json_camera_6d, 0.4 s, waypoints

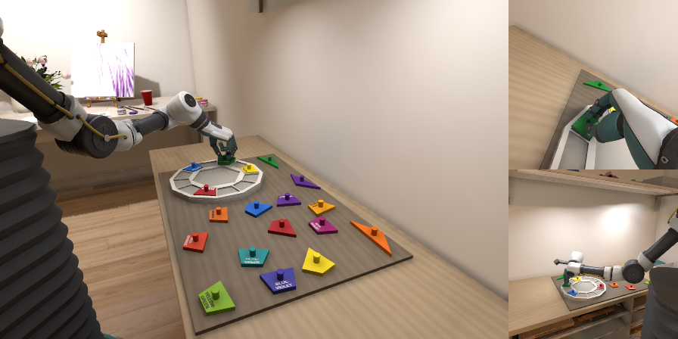R -105 -48 1016, 7 86 50, 97 -17 16, 5, tips 15 37 124, 24 56 126, 6 58 125, -10 41 63, -21 39 57. Base. Camera 407, -3 -92 -39
{"arm": {"position": [-0.105, -0.048, 1.016], "rotation": [-0.220, -0.476, 0.851, 0.973, -0.167, 0.159], "gripper": 0.005, "thumb": [0.015, 0.037, 0.124], "index": [0.024, 0.056, 0.126], "middle": [0.006, 0.058, 0.125], "ring": [-0.010, 0.041, 0.063], "little": [-0.021, 0.039, 0.057]}, "base": [0.000, 0.000, 0.000]}

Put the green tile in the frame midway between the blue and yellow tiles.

{"arm": {"position": [-0.106, -0.040, 1.015], "rotation": [-0.221, -0.434, 0.873, 0.974, -0.148, 0.173], "gripper": 0.002, "thumb": [0.015, 0.039, 0.124], "index": [0.024, 0.056, 0.125], "middle": [0.006, 0.057, 0.125], "ring": [-0.010, 0.041, 0.064], "little": [-0.021, 0.039, 0.058]}, "base": [0.000, 0.000, 0.001]}
